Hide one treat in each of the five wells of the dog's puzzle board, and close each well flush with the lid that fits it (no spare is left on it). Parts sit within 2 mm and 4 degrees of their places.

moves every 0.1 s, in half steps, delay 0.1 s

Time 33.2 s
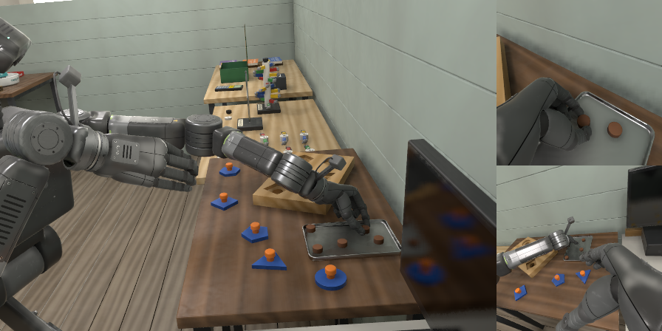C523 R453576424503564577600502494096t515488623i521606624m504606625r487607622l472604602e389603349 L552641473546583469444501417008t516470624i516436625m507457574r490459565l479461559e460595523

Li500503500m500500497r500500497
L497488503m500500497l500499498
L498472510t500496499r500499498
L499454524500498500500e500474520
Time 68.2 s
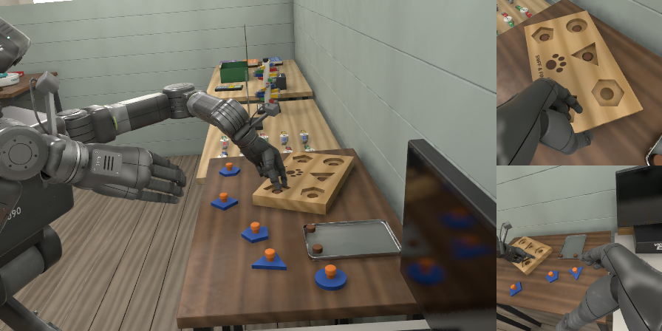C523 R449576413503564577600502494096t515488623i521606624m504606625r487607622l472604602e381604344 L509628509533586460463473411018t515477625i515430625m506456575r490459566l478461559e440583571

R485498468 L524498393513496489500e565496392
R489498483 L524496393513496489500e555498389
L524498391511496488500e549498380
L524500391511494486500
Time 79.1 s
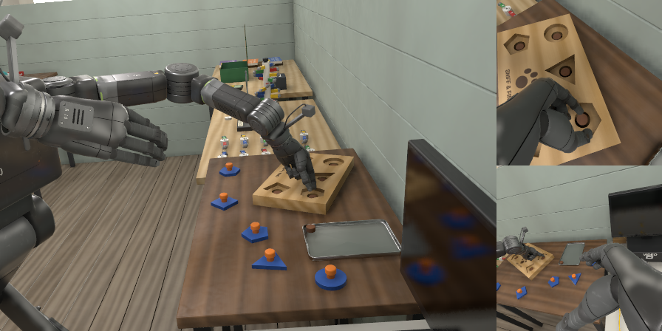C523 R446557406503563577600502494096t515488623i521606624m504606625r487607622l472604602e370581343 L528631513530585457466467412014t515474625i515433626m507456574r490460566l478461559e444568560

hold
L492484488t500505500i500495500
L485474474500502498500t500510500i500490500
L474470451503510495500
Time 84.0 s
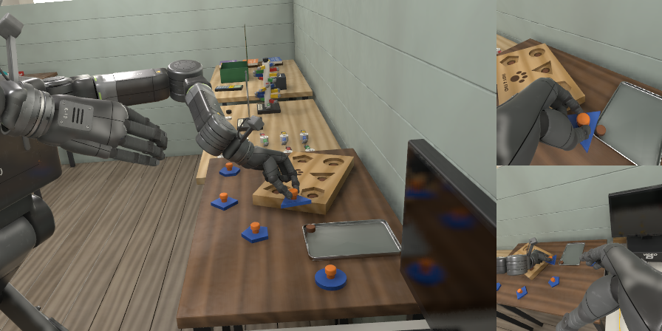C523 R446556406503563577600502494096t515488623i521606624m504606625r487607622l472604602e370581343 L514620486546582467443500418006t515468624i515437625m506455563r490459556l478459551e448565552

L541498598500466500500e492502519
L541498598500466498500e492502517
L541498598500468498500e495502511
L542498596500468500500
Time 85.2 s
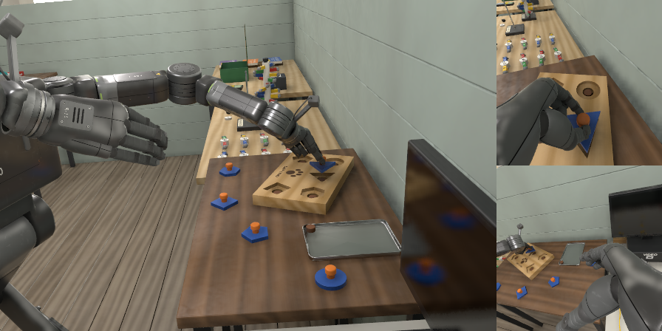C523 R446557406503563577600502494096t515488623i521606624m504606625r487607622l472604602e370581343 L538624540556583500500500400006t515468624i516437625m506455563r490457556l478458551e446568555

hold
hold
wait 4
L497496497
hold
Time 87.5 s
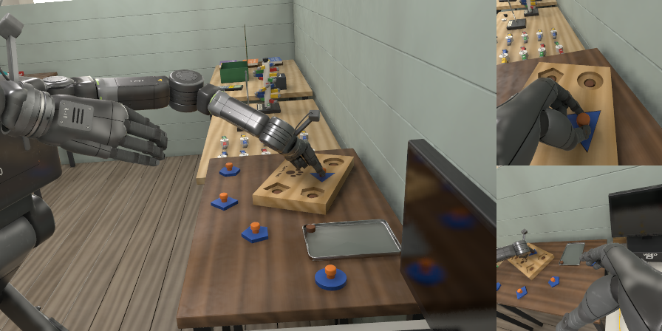C523 R446557406503563577600502494096t515488623i521606624m504606625r487607622l472604602e370581343 L537633539557582502502500400007t515468624i516437625m506455563r490457556l478458551e447572553

Lt500501500i500499500
L498496500t500501500i500498500
L498494500t500502500i500498500
L494492499t500502500i500498500
L482486496t500509500i500492500m500501504r500502504l501502502
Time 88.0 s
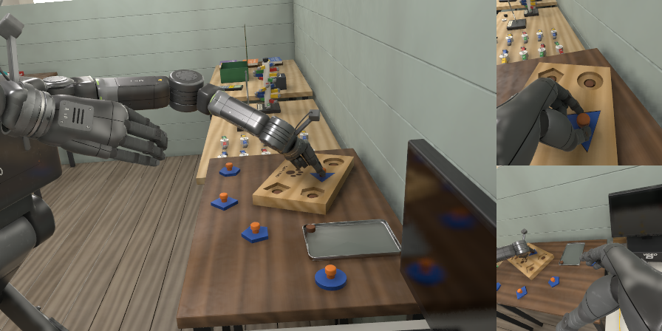C523 R446557406503563577600502494096t515488623i521606624m504606625r487607622l472604602e370581343 L537632539557582502502500400011t515470624i515434625m506455563r490457556l478458551e447572553

L467482492t500512500i500489500m500501506r500501503l501502503
L444482485500506500500m500500506r500502507l501502506e481482539
L424486481500512500500t500506500m500500506r500500504e471482553
L407490477500518502500m500500505r500500504e466486558
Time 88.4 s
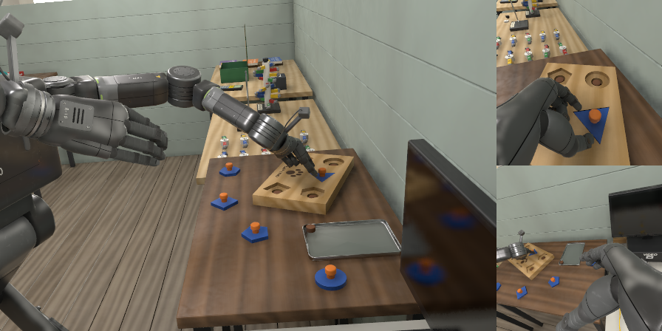C523 R446557406503563577600502494096t515488623i521606624m504606625r487607622l472604602e370581343 L529629537557582500500500400027t515482624i515424626m506456569r490459561l479461556e445570557

L399494473500520502500m500501504r500500502l500500502e462492559
L394496472500522502500r500500502l500500502e464492551
L392498469501522504500
L392498469501522504500m500500501r500500501
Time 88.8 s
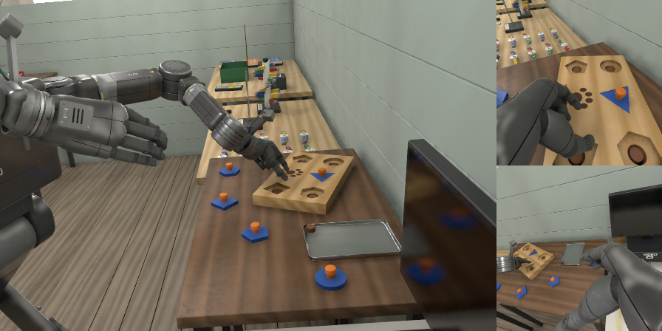C523 R446557406503563577600502494096t515488623i521606624m504606625r487607622l472604602e370581343 L509628531556583492486500401028t515483625i515423625m506457573r490459564l478461559e437567569

L394500472500522502500r500501501
L392502471500522502500
L394504470500522502500r500501501
L402508471502520502500
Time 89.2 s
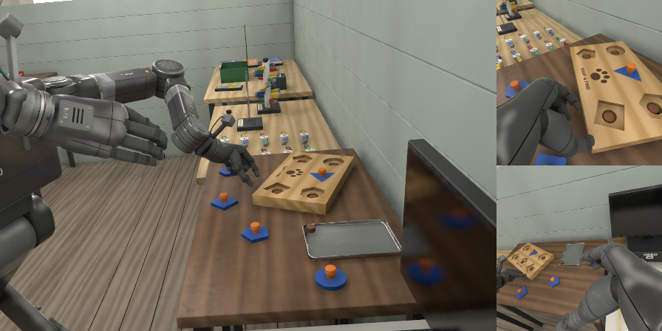C523 R446557406503563577600502494096t515488623i521606624m504606625r487607622l472604602e370581343 L487629525553583484470500404028t515483625i515423625m506457574r490460566l478461559e430568577

L411510476502518502500e489500512
L429510480500514502500e492504508
L448508486500512502500e495502503
L469506493e498504502
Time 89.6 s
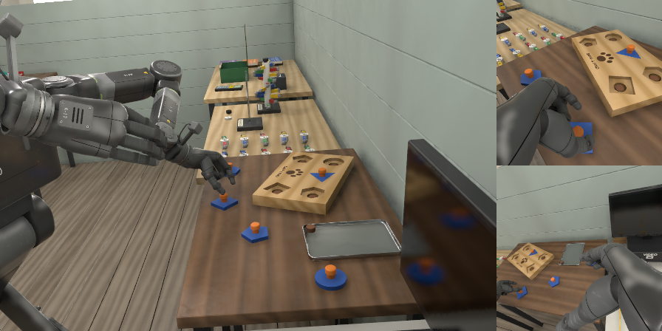C523 R446557406503563577600502494096t515488623i521606624m504606625r487607622l472604602e370581343 L470631520550584478459500409029t515483625i515423625m506457574r490460566l478461559e427569580

hold
hold
hold
hold
hold
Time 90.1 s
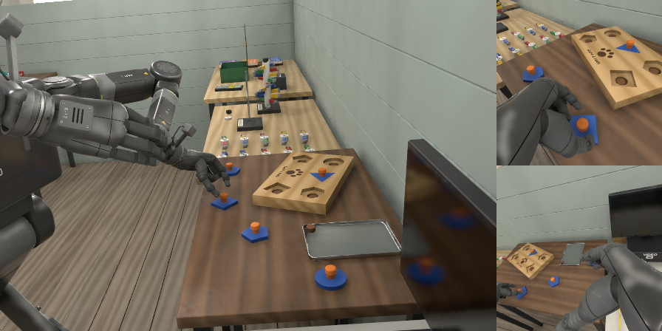C523 R446557406503563577600502494096t515488623i521606624m504606625r487607622l472604602e370581343 L468632519549584477458500409029t515483625i515423625m506457574r490460566l478461559e427569580

L500500500
hold
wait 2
L499520504t500497500i500503500
L501538506t500491500i500508500
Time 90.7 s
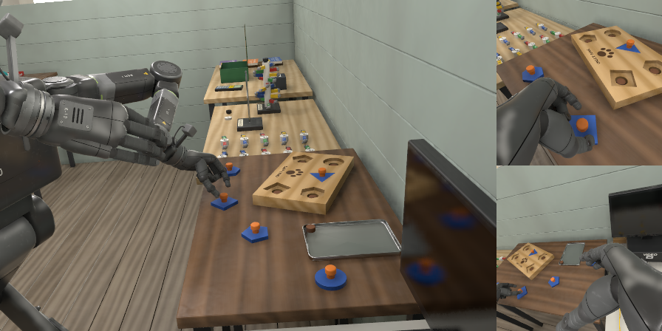C523 R446557406503563577600502494096t515488623i521606624m504606625r487607622l472604602e370581343 L468632519549584477458500409029t515483625i515423625m506457574r490460566l478461559e427569580

L501532506t500488500i500512500
L500512502t500488500i500512500
Lt500489500i500512500
Lt500496499i500505499
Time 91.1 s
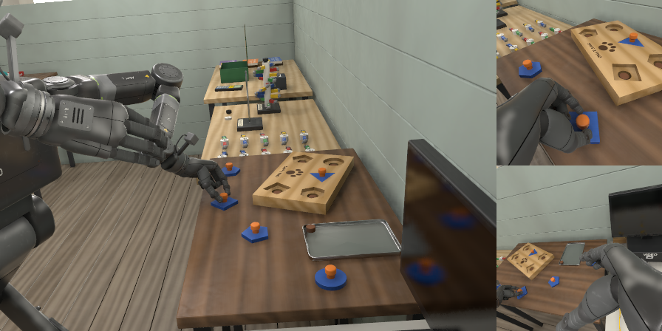C523 R446557406503563577600502494096t515488623i521606624m504606625r487607622l472604602e370581343 L469638520549584477457500409014t515474625i515432626m506457574r490460566l478461559e427571580

Lt501491497i501510497m500500497r500500498l501500498
L498496500t502485495i503515494r500500497
L500482500t502484494i503515494m500500497r500500497l501500497
L504464501500502500500t502483494i503516494m500500497r500500497
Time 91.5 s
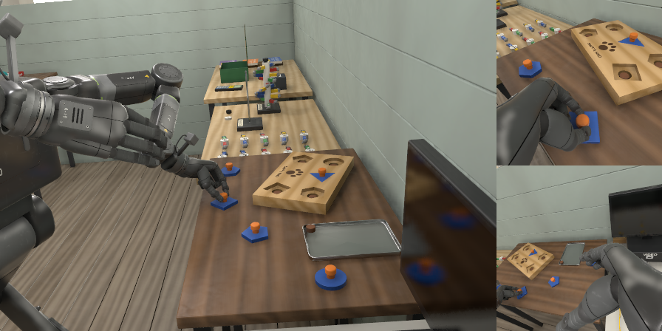C523 R446557406503563577600502494096t515488623i521606624m504606625r487607622l472604602e370581343 L468638520549584477458500409007t515469624i516438625m506456572r490460564l479461558e427571580

L510444500m500500497r500500497l501500498
L518432502500504500500m500500497r500500497l501499498
L542434503500504500500t501483495m500500497r500500497l500500498
L570446508500506500500m500500497l500500498
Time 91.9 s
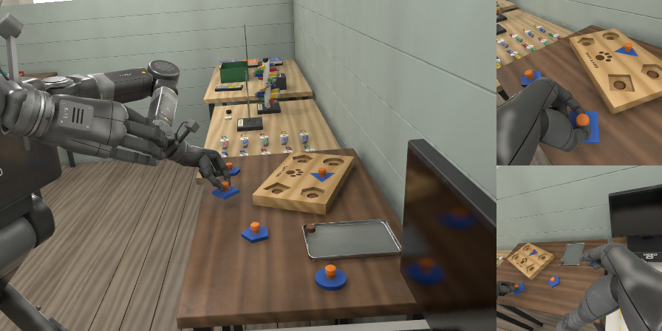C523 R446557406503563577600502494096t515488623i521606624m504606625r487607622l472604602e370581343 L471628520548585476456500410006t515469624i517438625m506456569r490460561l479461555e425568582

L590466508500506500500t502483495m500500497r500499497l500500498e500484502
L598484510500506500500e510486492
L596498510500506498500m500499497l500499499e518490486
L590508508500506498500
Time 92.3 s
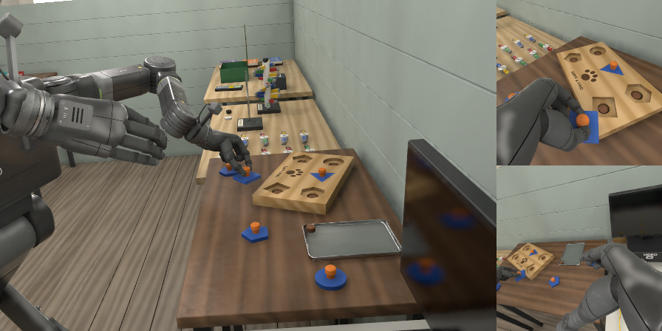C523 R446556406503563577600502494096t515488623i521606624m504606625r487607622l472604602e370581343 L485621522547585475453500412006t515469624i517438625m506456565r490460558l479460553e424565583

L574512507500506498500r500499499l500499499
L556514505
L530518503
L508518502t503483495r499499499l500499499
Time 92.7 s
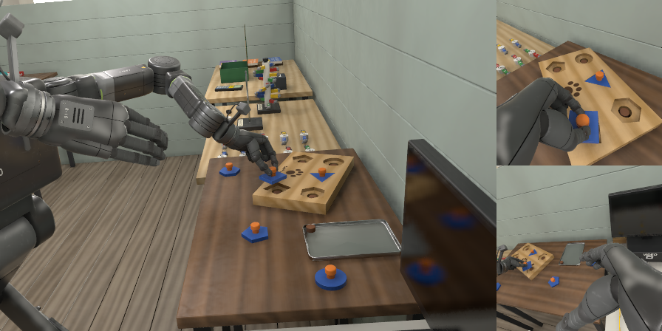C523 R446557406503563577600502494096t515488623i521606624m504606625r487607622l472604602e370581343 L504623524546585473449500414007t515469624i517438625m506455563r490459557l478459551e428565579

hold
L496502499
hold
hold
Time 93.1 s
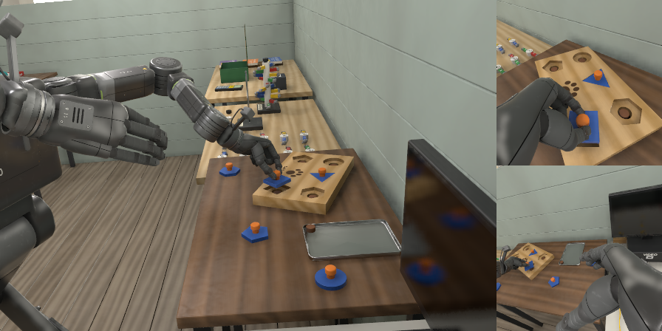C523 R446557406503563577600502494096t515488623i521606624m504606625r487607622l472604602e370581343 L505626524546584473449500414007t515469624i517438625m506455563r490458556l478458551e429566579

hold
hold
hold
L496496499
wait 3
L498508500499498504500
L498518500499494506500
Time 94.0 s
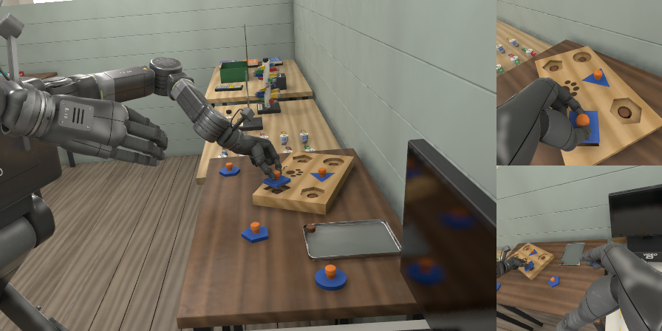C523 R446557406503563577600502494096t515488623i521606624m504606625r487607622l472604602e370581343 L505626524546584473449500414007t515469624i517438625m506455563r490458556l478458551e429566579

L498522500
L498520500
L496516499
L496514499
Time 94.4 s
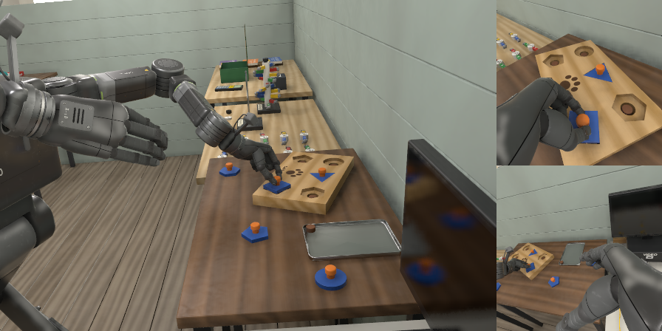C523 R446557406503563577600502494096t515488623i521606624m504606625r487607622l472604602e370581343 L505630524545586474452498412007t515469624i517438625m506455563r490458556l478458551e430567577

L498506500
hold
hold
hold
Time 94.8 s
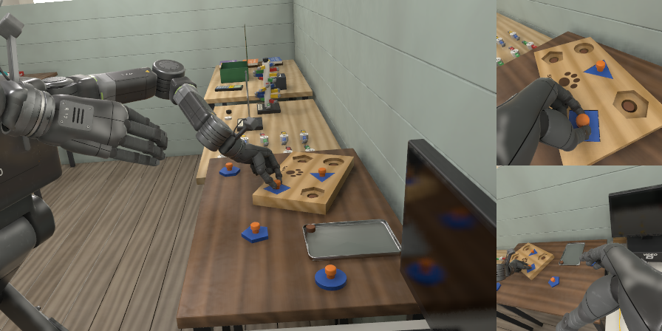C523 R446557406503563577600502494096t515488623i521606624m504606625r487607622l472604602e370581343 L505632524545585474452498413007t516469624i517438625m506455563r490458556l478458551e431568577

Lt502491498i501508498
L498496500t500501500i500501500
Li500499500
L498496500t500501500i500499500
L498494500t500501500i500498500
L497490497t500502500i500498500
L494476490t500509500i500491500m500501504r500500503l500501503
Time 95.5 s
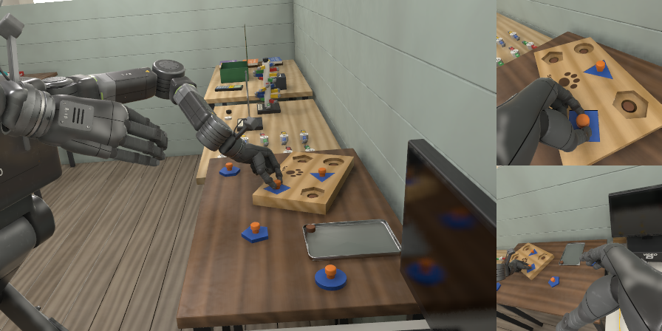C523 R446557406503563577600502494096t515488623i521606624m504606625r487607622l472604602e370581343 L505632524545585474452498413010t516471624i517436626m506455563r490458556l478458551e431568577

L490464479t500512500i499489500m500502507r500501504
L482458455498504500500m500502507r500502507l501502506e513482487
L473462428498508498500i499495500m500500506l501501503
L466472406500512498500m500499505r500500504l500500503
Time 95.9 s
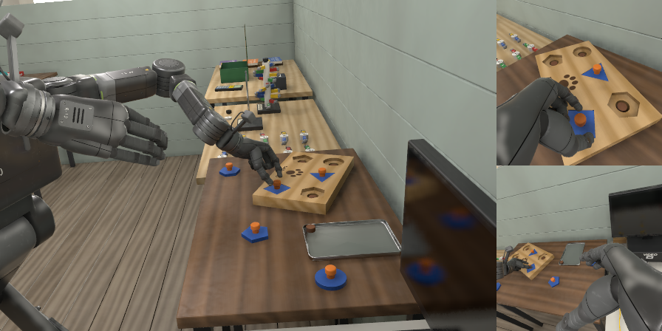C523 R446557406503563577600502494096t515488623i521606624m504606625r487607622l472604602e370581343 L503626519545585473451498413025t515481624i516425626m506457569r490459560l478460554e432566576

L463486393500512498500r500500502l500500502
L462498389499512496500r500500502e551502432
L460508388499514496500r500500502
L462518397498514498500l501500501
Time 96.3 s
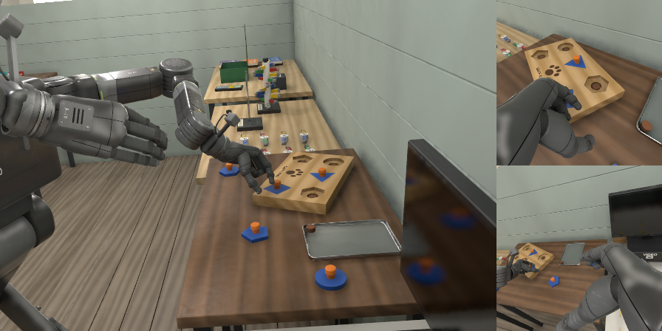C523 R446557406503563577600502494096t515488623i521606624m504606625r487607622l472604602e370581343 L496623498544584469444499417028t515483624i515423626m506456574r490460564l478460558e440565565

L465530410498512498500
L474534433498508498500e526520440
L482532453498506498500l500501501
L491520477
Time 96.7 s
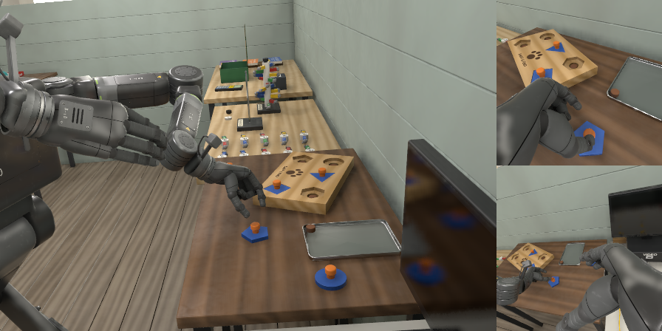C523 R446557406503563577600502494096t515488623i521606624m504606625r487607622l472604602e370581343 L490629480543583465437500422028t515483624i515423626m506456574r490460566l479460559e448569551

L495508493500502500500
hold
hold
hold
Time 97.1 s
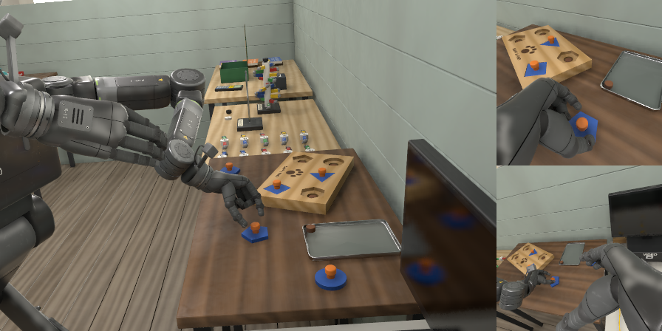C523 R446557406503563577600502494096t515488623i521606624m504606625r487607622l472604602e370581343 L489631476543583464436500423028t515483624i515423626m506456574r490460566l478461560e449571548

hold
hold
L499500504
hold
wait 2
